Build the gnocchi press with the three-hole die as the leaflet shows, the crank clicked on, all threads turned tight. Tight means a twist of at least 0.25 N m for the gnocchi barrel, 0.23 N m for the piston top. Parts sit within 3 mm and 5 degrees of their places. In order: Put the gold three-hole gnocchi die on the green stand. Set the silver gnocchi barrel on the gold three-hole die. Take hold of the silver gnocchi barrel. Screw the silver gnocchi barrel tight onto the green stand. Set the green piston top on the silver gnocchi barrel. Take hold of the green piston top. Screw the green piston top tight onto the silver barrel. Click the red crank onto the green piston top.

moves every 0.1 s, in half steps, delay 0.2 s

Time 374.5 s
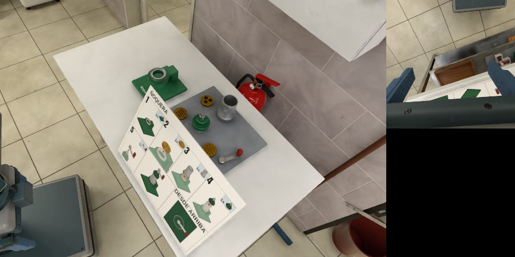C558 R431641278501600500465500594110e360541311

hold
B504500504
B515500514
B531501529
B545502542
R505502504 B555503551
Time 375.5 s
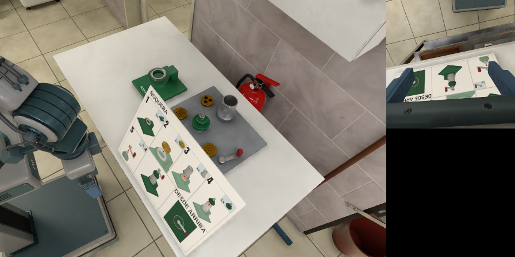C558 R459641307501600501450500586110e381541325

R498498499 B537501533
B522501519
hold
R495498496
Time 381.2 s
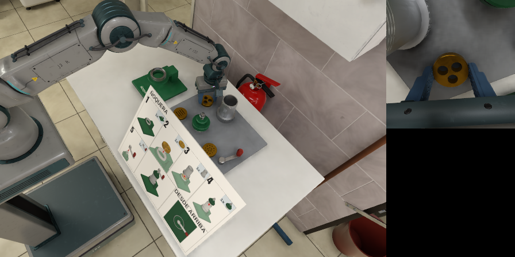C558 R535705409500600500404500473052e464604382

hold
hold
hold
R500488500
R497476501500502500500
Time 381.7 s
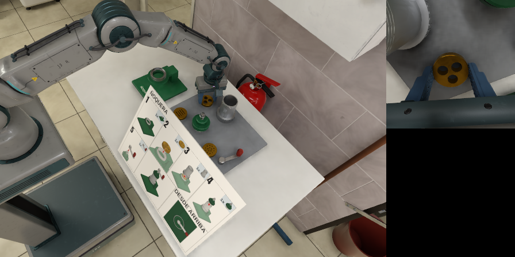C558 R535705409500600500404500473052e464604382

R483456508500508500500
R464444516500512500500
R442438524500516500500
R426442529500518500500
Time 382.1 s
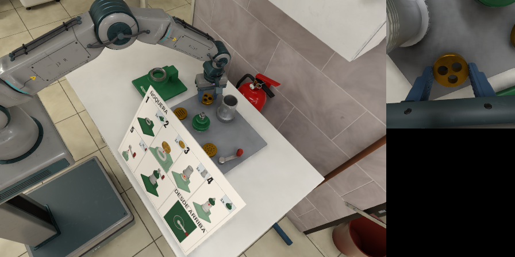C558 R534701410500600500403500475052e462600382

R418448532500518500500e435430525
R416452533500518500500e433436524
R413456534497518501500
R414460532497518501500
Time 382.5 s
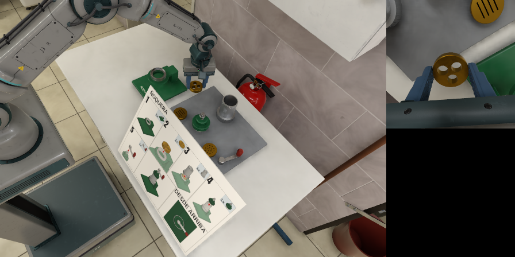C558 R520689416501600501401501487052e451585385

R419468530500518500500
R430476527500516500500
R449484518500510500500
R468492511499506502500
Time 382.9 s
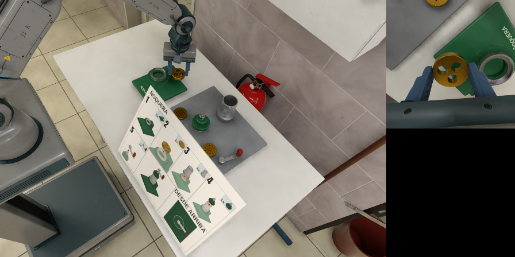C558 R502681423501600500400501500052e438574388

R486498507
hold
hold
R498498499
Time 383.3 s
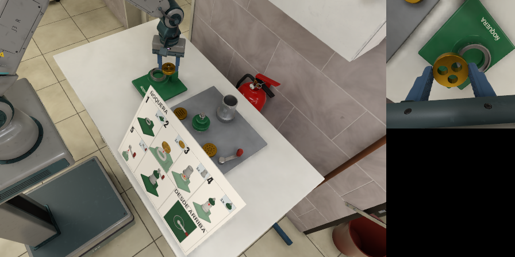C558 R494679425500600500400500506052e433570389

hold
R488500501
R477502502
R458508504
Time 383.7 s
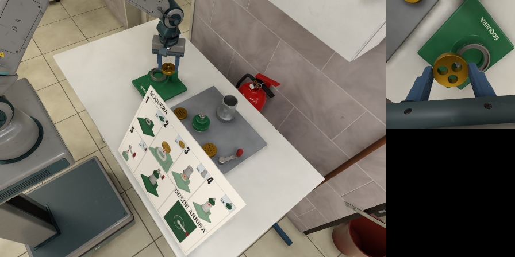C558 R494679426500600500400500506052e433570389

R450516503500498500500
R462522502
R479522501
R494520499
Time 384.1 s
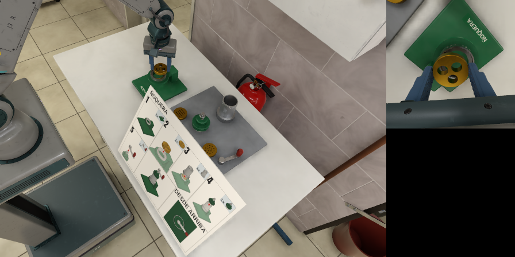C558 R485682426500600500400500505052e429568390

R498516499
R500512500
R500510500501500498516
R500506500
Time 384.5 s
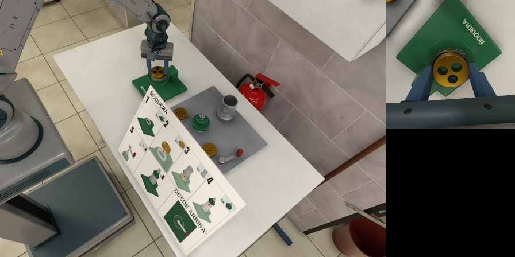C558 R484687427500600500400500505052e430570391

hold
hold
hold
hold
R501486498500498500500
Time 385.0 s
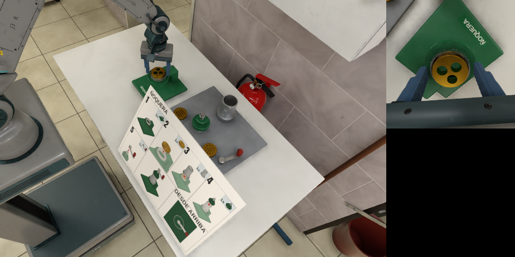C558 R484687427501600500400501505068e430570391

R506472496500492500500
R532460484499476502500
R562458472501458503503
R591464457501444503500
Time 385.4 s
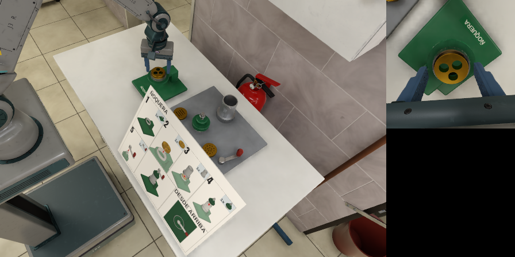C558 R485684426501600500400501501068e429568390

R606474449500436500504
R613484448500434500500e566530463
R616492447502434501505e570540465
R616498447502432501500
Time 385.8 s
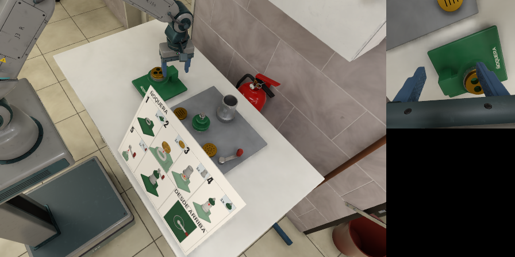C558 R504677417500600500408500460075e439570382

R615500448500432500500
R615502448501432498500
R615506448501436498500
R608510449500454500500
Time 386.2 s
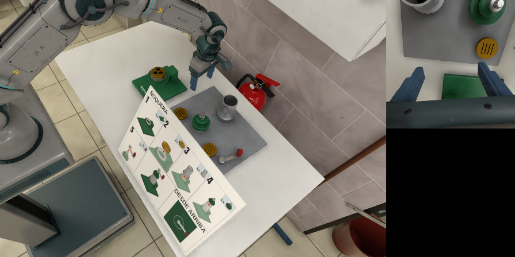C558 R528676406500600500437499422080e454580374

R596512457500476500500
R567510470501490498500
R542508482
R519502493
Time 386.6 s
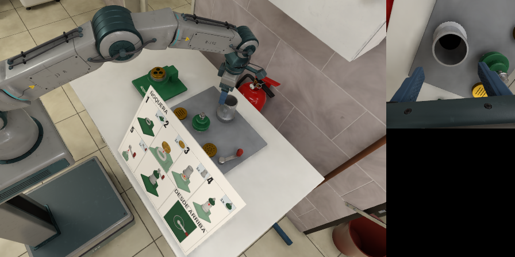C558 R550678396500600499462499408080e468598368

R507502499
hold
hold
R499506497
R498516495
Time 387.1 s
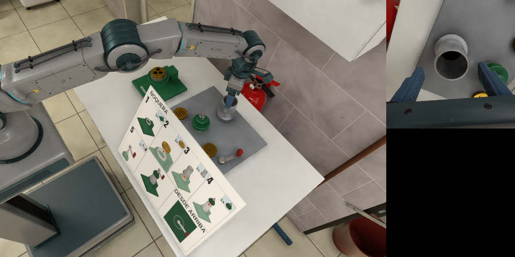C558 R553678394500600500463500407080e471606367

R498532495
R499544497
R500548500
R501542498
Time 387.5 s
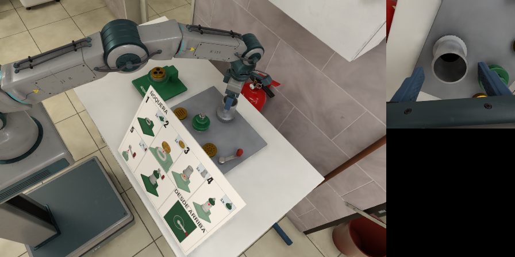C558 R553683393500600500462500407080e472607366

R499532497
R501518498
R500508500
hold
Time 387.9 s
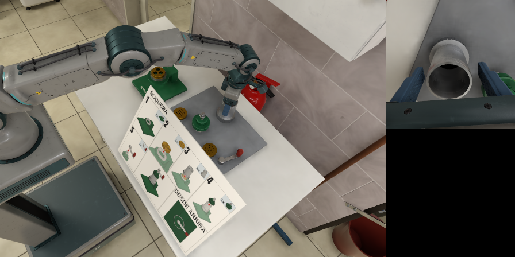C558 R553691393500600500462500407080e472610366

hold
R500498500500500500460
R499498502500500500460
R499500502500500500460
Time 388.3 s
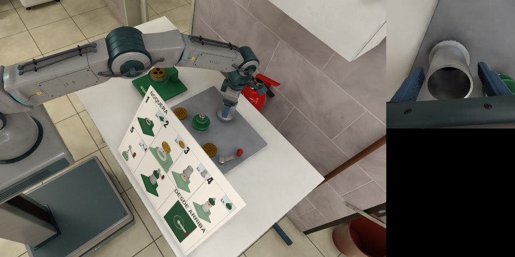C558 R553692393500600500462500407080e473610366

R499500502502500501490
R500500500502500501490
R500500500500500500490
hold
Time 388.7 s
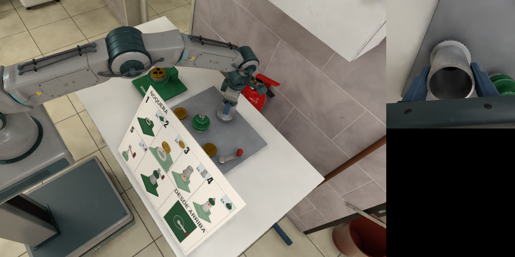C558 R553692393500600500462500407058e473610366

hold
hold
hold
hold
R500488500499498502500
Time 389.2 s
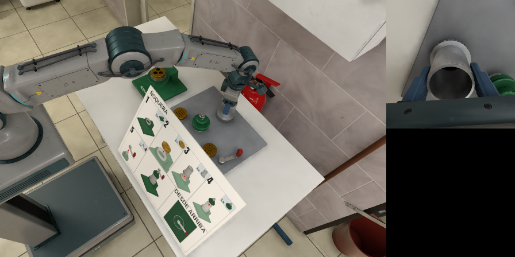C558 R553692393501600500462500407058e472610366

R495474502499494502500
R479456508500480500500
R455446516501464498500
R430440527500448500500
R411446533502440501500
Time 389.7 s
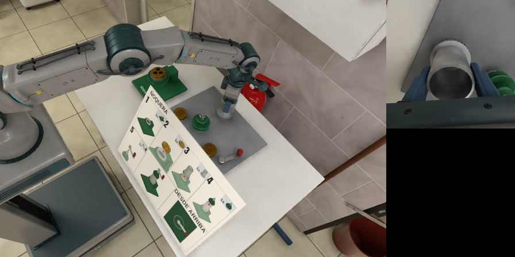C558 R551687394500600500468500405058e471606366

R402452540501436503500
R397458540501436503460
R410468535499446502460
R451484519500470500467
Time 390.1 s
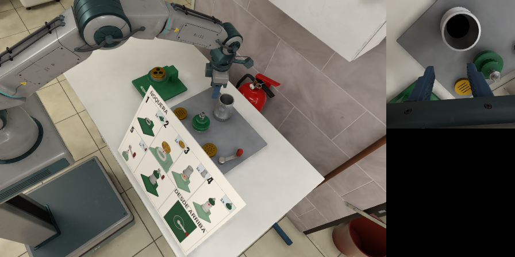C558 R535676400501600500509500400048e461585365

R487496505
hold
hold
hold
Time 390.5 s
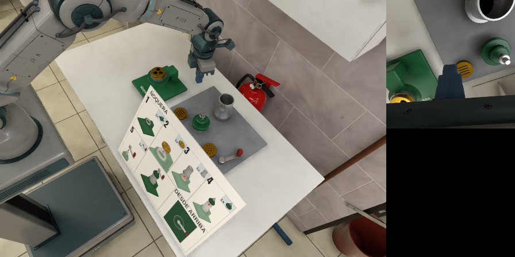C558 R523672405501600500534500406000e455576364

R508498497500504500500
R520496494500508500517
R542500487500516500500
R560508480500522500540
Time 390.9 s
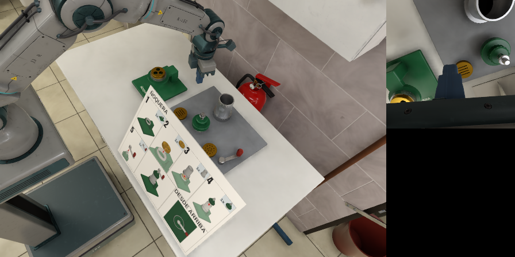C558 R523672405500600500532500405000e455576364

R575518473500528500540
R581522470500532500534
R577522468500530500500
R567520470500526500500
